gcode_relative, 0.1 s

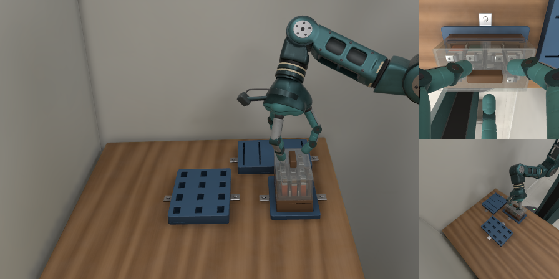R 335 195 124, -1 -2 -100, 27 -96 2, 51, tips 0 -32 152, 29 17 152, -30 18 152. Base. Camera -398 1017 686, 69 -57 -44, -66 -75 -6

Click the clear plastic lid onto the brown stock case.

G91 G1 X0.1 Y0.0 Z17.4 A0.0 B0.0 C0.0 S49.4
